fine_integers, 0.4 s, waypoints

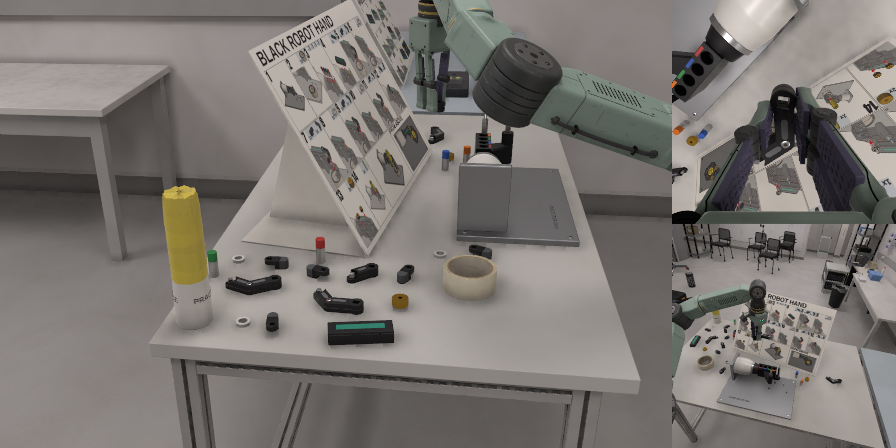R 710 -19 233, 0 0 -100, 36 93 0, 20. Base. Camera 164 1203 609, 48 -77 -43, -85 -52 -2
70981,-1932,23262,-5734,-30856,-37,2025,0,0,0

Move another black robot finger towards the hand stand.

72974,-14540,18035,1305,-31378,-27,0,-1,11,1
